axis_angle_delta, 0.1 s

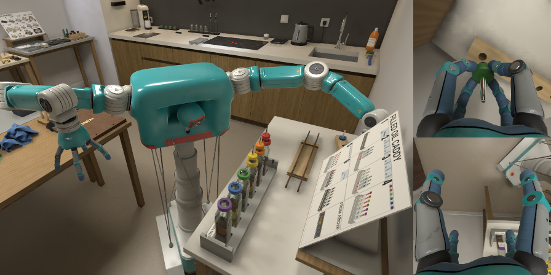R 331 -393 1140, 0 0 -100, 0 100 0, 126, tips 0 -73 123, 72 0 123, 0 72 123, -72 0 123. L 483 617 955, 4 -1 -100, -76 -64 -3, 27, tips 0 21 123, 19 0 123, 0 -19 123, -21 0 122. Base. Camera 1010 -206 1627, -78 25 -57, 32 95 -2

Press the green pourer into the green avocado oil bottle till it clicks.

right position: 0.0 0.0 0.0; thumb: 0.0 0.0 0.0; index: 0.0 0.0 0.0; middle: 0.0 0.0 0.0; ring: 0.0 0.0 0.0
left position: -1.3 -2.7 5.7; rotation: 0.00 0.01 -1.00 3.0; gripper: 1.2; thumb: 0.0 -1.8 -0.9; index: -2.6 0.0 -1.5; middle: 0.0 2.5 -1.5; ring: 2.4 0.0 -1.4
base: 0.0 0.0 0.0
